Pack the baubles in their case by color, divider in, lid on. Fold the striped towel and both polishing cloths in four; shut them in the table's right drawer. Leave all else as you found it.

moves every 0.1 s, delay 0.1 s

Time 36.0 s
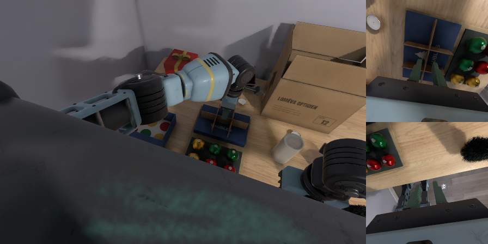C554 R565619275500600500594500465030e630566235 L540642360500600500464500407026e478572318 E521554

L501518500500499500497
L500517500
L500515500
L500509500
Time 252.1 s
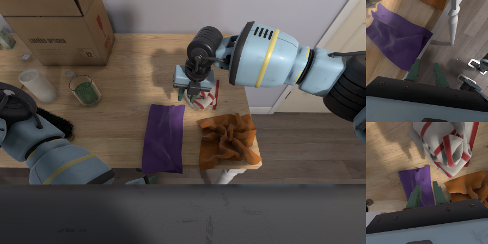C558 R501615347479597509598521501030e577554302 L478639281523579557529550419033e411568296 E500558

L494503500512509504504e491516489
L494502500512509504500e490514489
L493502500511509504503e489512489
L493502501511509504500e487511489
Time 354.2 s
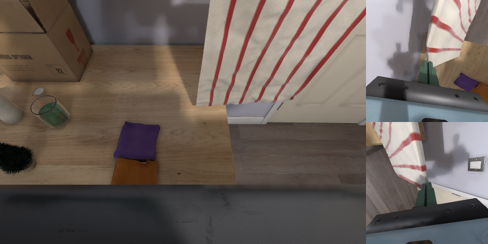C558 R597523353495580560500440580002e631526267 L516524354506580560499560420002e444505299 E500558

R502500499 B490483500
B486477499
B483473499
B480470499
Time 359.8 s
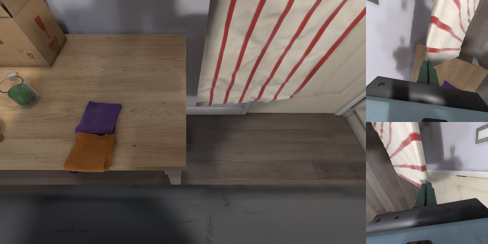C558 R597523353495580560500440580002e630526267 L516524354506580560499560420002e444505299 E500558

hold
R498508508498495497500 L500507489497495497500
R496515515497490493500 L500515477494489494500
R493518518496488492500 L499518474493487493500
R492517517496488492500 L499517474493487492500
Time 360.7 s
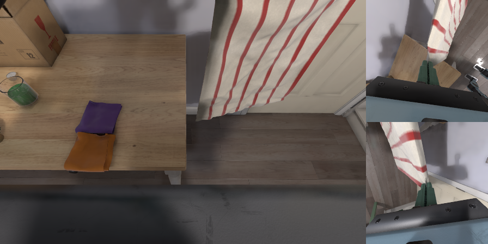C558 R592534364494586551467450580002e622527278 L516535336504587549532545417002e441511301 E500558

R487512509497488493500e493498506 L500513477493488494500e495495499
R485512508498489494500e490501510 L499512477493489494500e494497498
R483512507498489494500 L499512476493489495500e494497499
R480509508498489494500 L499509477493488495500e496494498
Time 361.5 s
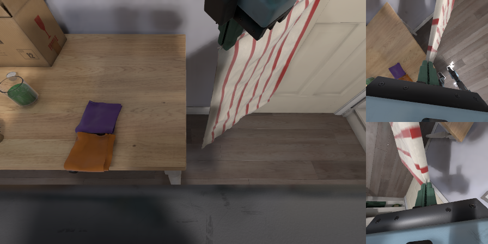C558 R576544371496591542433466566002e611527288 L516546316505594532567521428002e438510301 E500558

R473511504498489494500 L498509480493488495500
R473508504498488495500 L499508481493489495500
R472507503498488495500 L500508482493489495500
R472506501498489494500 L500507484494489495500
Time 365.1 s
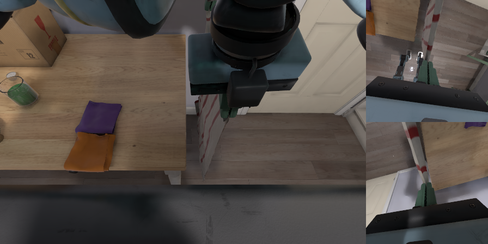C558 R516555372486596526401486497002e572527304 L515556291509599508600491499002e437515303 E500558

hold
hold
hold
hold
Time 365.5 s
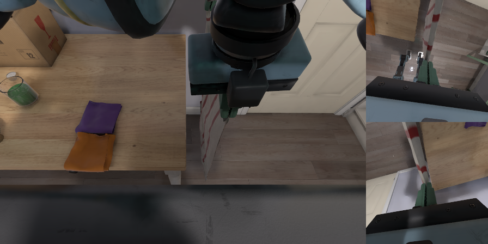C558 R516555372486596526401486497002e572527304 L515556291509599508600491499002e437515303 E500558

hold
hold
hold
hold
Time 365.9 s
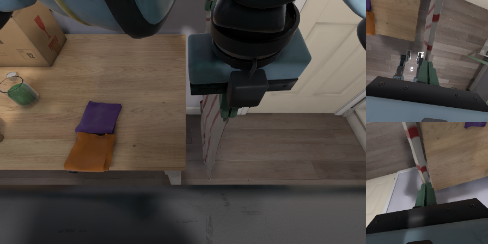C558 R516555372486596526401486497002e572527304 L515556291509599508600491499002e437515303 E500558

hold
hold
hold
hold
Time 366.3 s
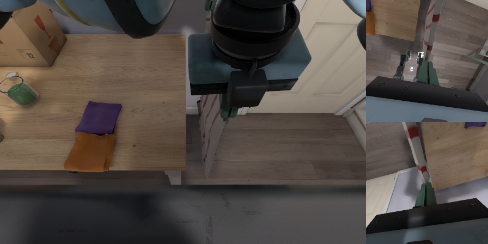C558 R516555372486596526401486497002e572527304 L515556291509599508600491499002e437515303 E500558

hold
hold
hold
hold
hold
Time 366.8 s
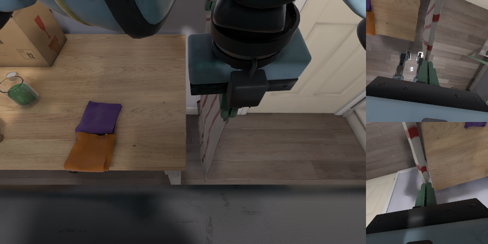C558 R516555372486596526401486497002e572527304 L515556291509599508600491499002e437515303 E500558

B500501500
B500504500
B499510500
B499518500
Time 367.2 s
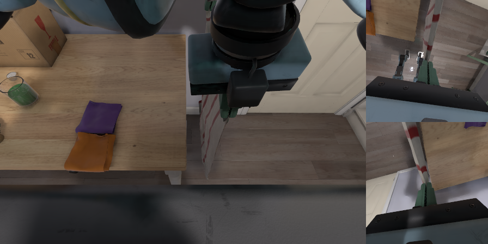C558 R515555372486596526401486497002e571527304 L515556291509599508600491499002e436515303 E500558

B498525500
B498529500
B497532501
B497533501
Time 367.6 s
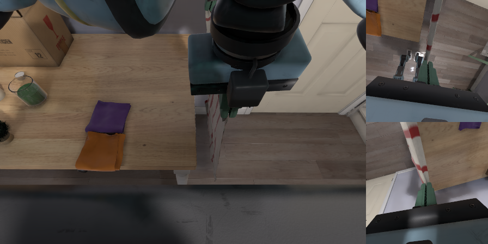C558 R516555372486596526401486497002e570527304 L515556291509599508600491499002e435515303 E500558

B497532500
B498529500
B498524500
B499518500
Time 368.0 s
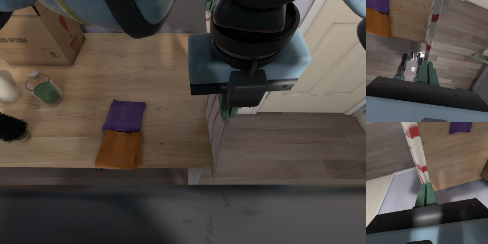C558 R516555372486596526401487497002e572527304 L516556291509599508600491499002e437515303 E500558

B499512500
hold
hold
hold
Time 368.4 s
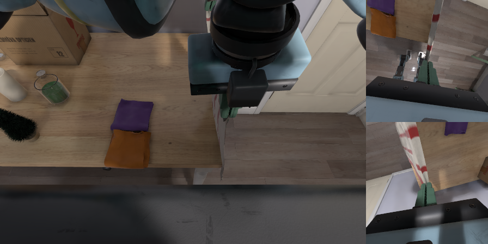C558 R516555372486596526401487497002e573527304 L516556291509599508600491499002e438515303 E500558

hold
hold
hold
R500500500
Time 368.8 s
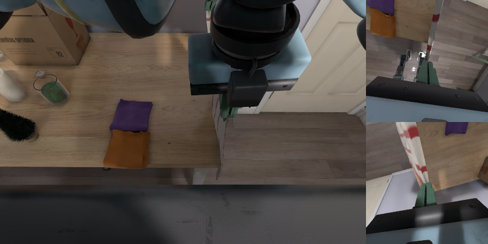C558 R516555372486596526401486497002e572527304 L515556291509599508600491499002e437515303 E500558

hold
hold
hold
hold
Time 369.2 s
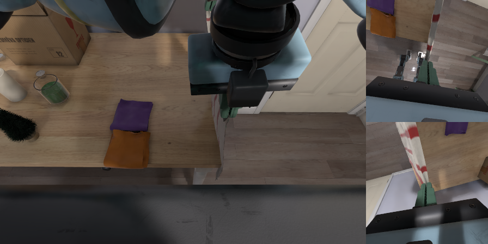C558 R516555372486596526401486497002e572527304 L515556291509599508600491499002e437515303 E500558

L500500500
hold
hold
hold
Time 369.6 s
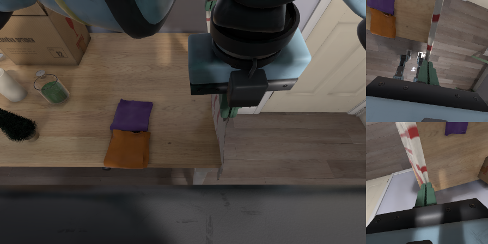C558 R516555372486596526401486497002e572527304 L515556291509599508600491499002e437515303 E500558

hold
hold
R498500500 L498500500
R488501500501499501500 L488501500
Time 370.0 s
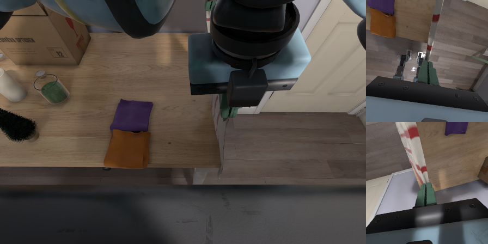C558 R516555372486596526401486497002e572527304 L515556291509599508600491499002e437515303 E500558

R477501500501499503500 L477501500499500501500
R472502500501499503500 L472502500
R472502500501499503500 L472503500499499501500
R473503501501499503500 L473503500
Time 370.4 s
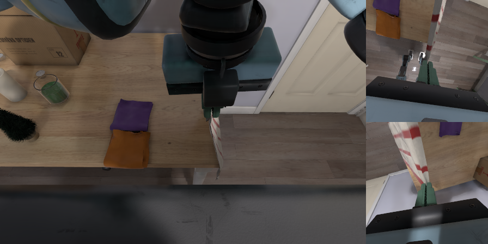C558 R506556372482595527402483495002e565527305 L506557292508599508600492499002e427517303 E500558

R473503500500499504500 L474502500499500502500
R473503500500499504500 L474503500499500502500
R474504500501499503500 L474504500
R475504500501499503500 L474504500499499502500
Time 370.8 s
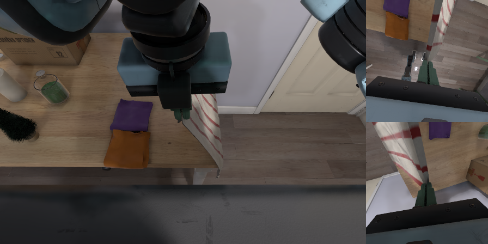C558 R494557373477594527403478494002e557528305 L494559292506600507600494499002e416519302 E500558

R475504500501499504500 L474504500499500503500
R475505500501499504500 L475504500499500503500
R475506500501498503500 L475505500499499503500
R476505500501499503500 L476506500500499504500
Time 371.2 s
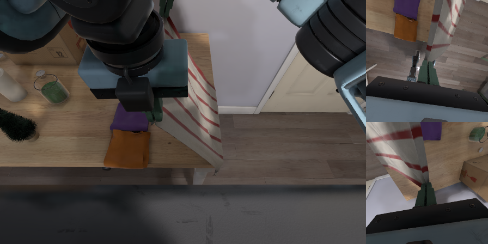C558 R483560372472592527404473492002e549530304 L483561292503600506600497500002e406521299 E500558

R476505500501499504500 L476506500500500504500
R477506500501499504500 L477506500499500503500e479503492
R478507500501499503500 L478506500499500503500e481503492
R486504500 L487504500e489500495
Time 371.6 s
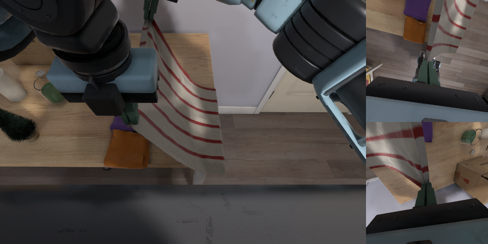C558 R473562373467590528406468491002e542531303 L473563292498600505600502500002e398522296 E500558

R495501500 L496502500e496499498
hold
hold
L500500500
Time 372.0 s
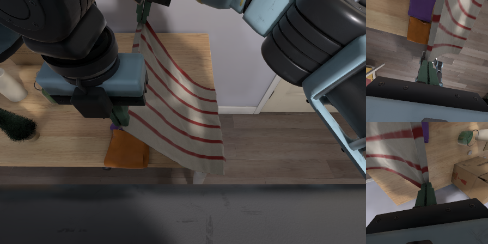C558 R471563373466590528406468490002e540531303 L471564292497600505600503500002e397523296 E500558

hold
hold
L500499500
hold
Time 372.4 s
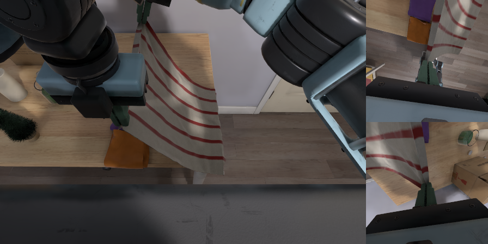C558 R471563373466590528406468490002e540531303 L471564292497600505600503500002e397522296 E500558

R499500501 L499500501
hold
hold
hold
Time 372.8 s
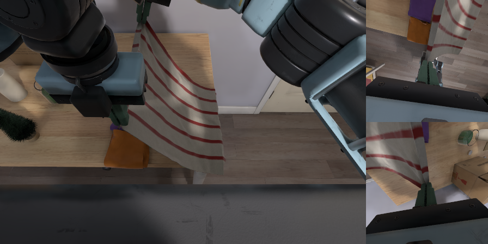C558 R470563373466590528406468490002e540531302 L470564292497600505600503500002e397523296 E500558

hold
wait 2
R494501500501499503500 L493501499500499501500
R487503500501498505500 L487503499500499502500e488495493
R483504500501498506500 L484504500500500502500e486491490
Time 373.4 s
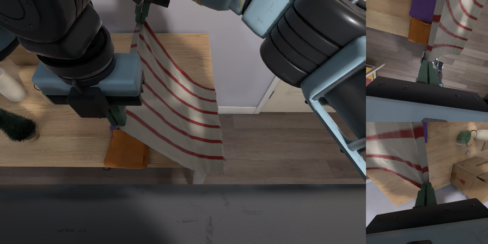C558 R468564373463588528407464489002e539532302 L468565292495600505600505501002e395522294 E500558

R484504499501498505500 L484504500500500502500e487495491
R490502500501499503500 L490502500e493497494
L497500500500500501500e498500499
Le501501501
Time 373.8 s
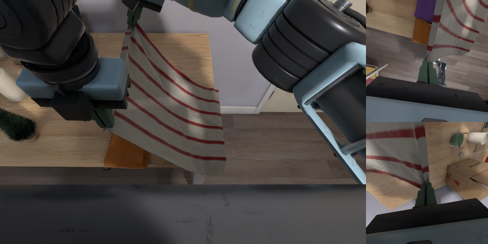C558 R463564373458586528409460487002e538533302 L463566292494600505600506500002e391520292 E500558

R501501500
hold
hold
hold
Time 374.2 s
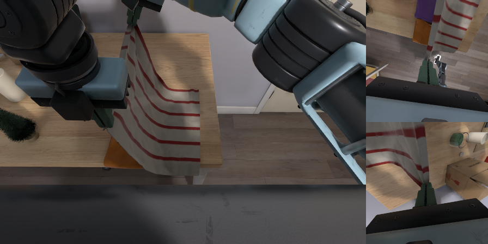C558 R464564373458586528409460487002e538533302 L463565292493600505600507500002e391520292 E500558

hold
hold
hold
hold
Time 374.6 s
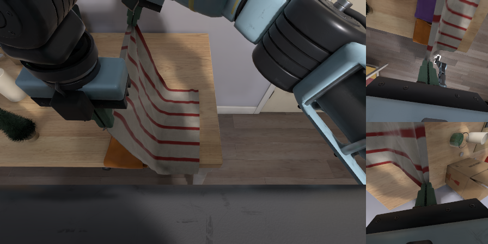C558 R464564373458586528409460487002e538533302 L463565292493600505600507500002e391520292 E500558

hold
hold
hold
hold
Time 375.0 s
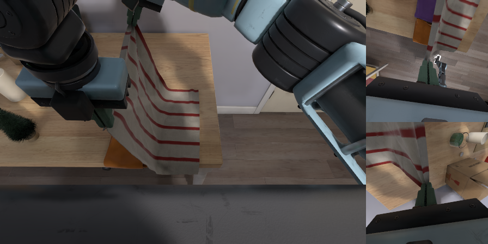C558 R464564373458586528409460487002e538533302 L463565292493600505600507500002e391520292 E500558

hold
hold
hold
hold
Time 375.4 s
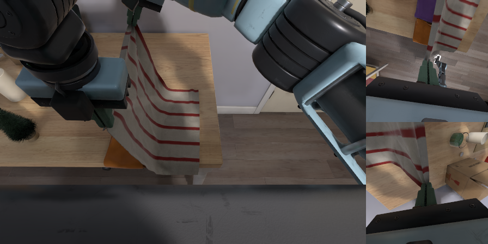C558 R464564373458586528409460487002e538533302 L463565292493600505600507500002e391520292 E500558

hold
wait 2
R497509500500500501500 L496510500500500502500
R494518500499500502500 L492519500501500504500
R494523500 L492522500501500505500
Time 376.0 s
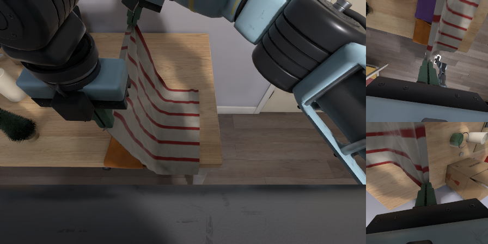C558 R463567373457586528410459487002e537536302 L462568292491599506600509500002e391522292 E500558

R496521500499500501500e499508500 L495521500501500505500
R498523499 L497522500501500504500
R500522500 L499522500
R501522500500501501500 L500522500500501502500
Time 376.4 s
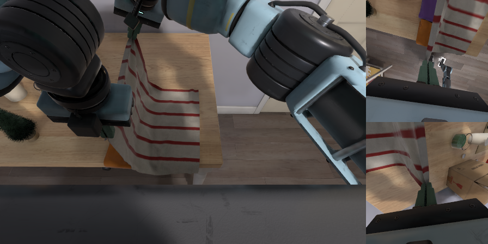C558 R461577372456586527410458488002e537540302 L460578292485599507599515500002e392527294 E500558

R503520500 L501521500500501503500
R507518500500500500500 L505517500
R511515500500500499500 L510515500500500501500
R518513500500501499500 L517513500e519503510
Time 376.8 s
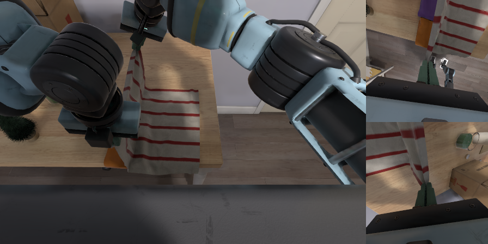C558 R463585373456586527410458489002e541546302 L462586292482598507598518499002e396531296 E500558

R523512500500501499500 L522512500
R525512500500501499500 L524512500500501501500
R525514500500501498500 L524513499
R523514500 L522514500500500501500
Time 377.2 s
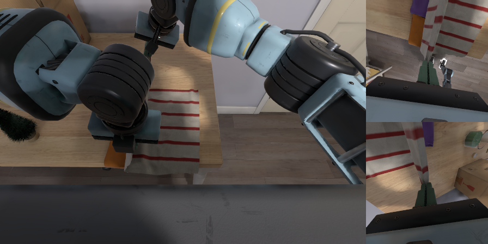C558 R473591373459586528409460490002e552550304 L471592292481598507598519498002e407534301 E500558

R520515500 L519516500500500501500
R519517500499500500500 L519517500500500501500
R520518500 L519517500500500501500
R520518500500501499500e518507499 L518518499500501502500
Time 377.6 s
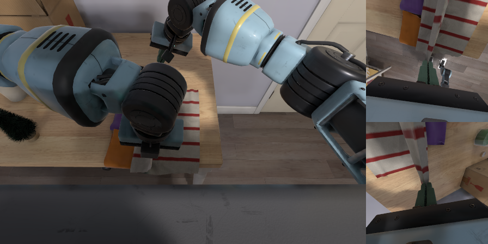C558 R482598372460587528409461491002e560555303 L480599292479598507598521499002e418539304 E500558

R519518500 L518518499
R518519500 L518519499501500501500
R519520500500500499500 L519519500501500501500
R518520500 L518520500500500501500
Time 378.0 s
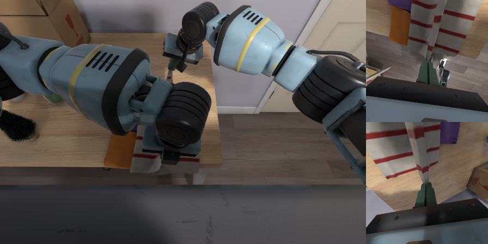C558 R491606372461588528408462492002e567559302 L488607291477597508597523498002e428544305 E500558

R518520500 L518520500500500501500
R516520500 L516519499500500502500
R515519500500500499500 L515518500e521508499
R514517500 L514517500500500501500
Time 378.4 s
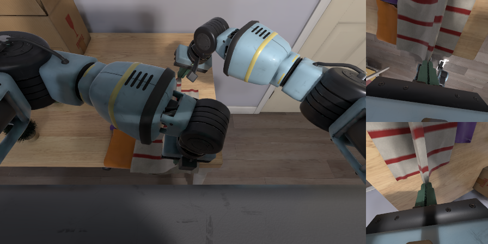C558 R498615372462588529408462492002e572563300 L495616291474596508597526498002e437549305 E500558

R513517499 L513517500500499501500
R511516500 L511516500500499501500
R510515500 L510515499500500502500
R509514500 L509514499
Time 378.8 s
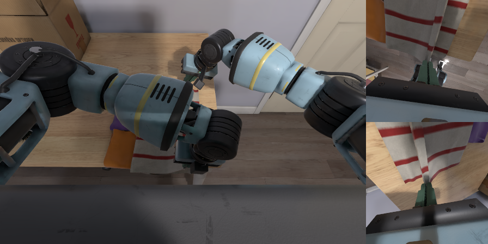C558 R503622372462588529407463492002e574566299 L500623291473596507596528499002e444553304 E500558

R509514500 L509514500500500501500
R509515500 L509515500500500501500
R508516500 L508515500
R507516500 L508516500500500501500
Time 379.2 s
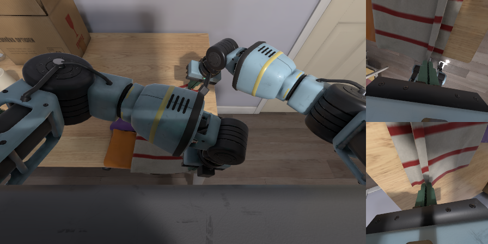C558 R507628372463588529407463492002e576570297 L504630291471595507596530499002e449557302 E500558

R507515500 L507515500
R505509500 L504509500501500501500
hold
hold
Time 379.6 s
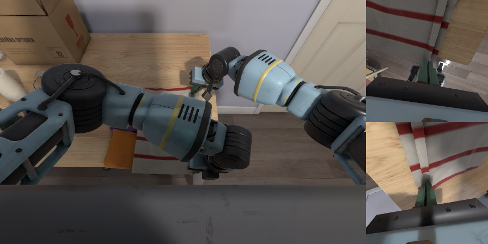C558 R510633372463588529407463492002e576571296 L507635291469595508595531499002e452559301 E500558

hold
hold
R501502500 L502501500
R503503500500500500515 L503502500500500500514
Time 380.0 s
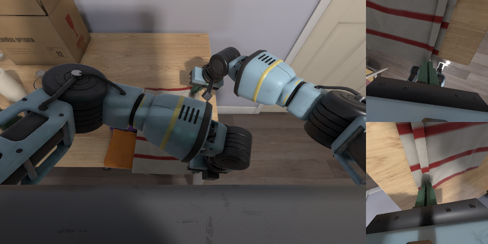C558 R510633372463588529407463492002e576572296 L507635291469595508595531499002e452560301 E500558

R504502500500501499508 L504502499500500499508
R505499500500501499515 L505499500500500498512
R505498500500500498500 L506498500500500498500
R507497500500501497500e503493502 L507497500500500498511
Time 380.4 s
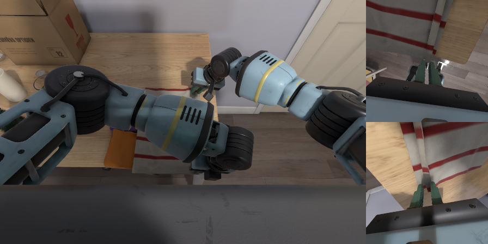C558 R512633372464589529407465493021e577571296 L509635291471595508596529499010e453560301 E500558

R508498500500501497500e504493502 L508498500499501496500
R510498501500501496500 L509498500499501494511
R509500499499501496500 L509499500500500494500
R508495500500502496500 L508496500500500494500e497496502
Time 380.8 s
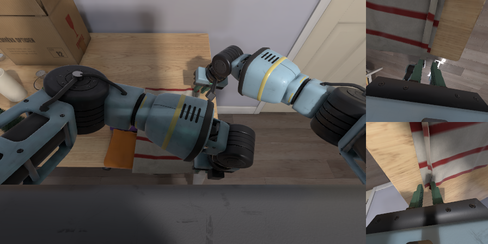C558 R516633372470591529405470494021e579569297 L513634291478597507598522498022e452560301 E500558

R506489500500502494500 L505490500500501493500
R502483500500502491500 L502483501500501492500
R491485499499502489500 L493486507500499491500
R483491497499502487500 L485492515500498491500
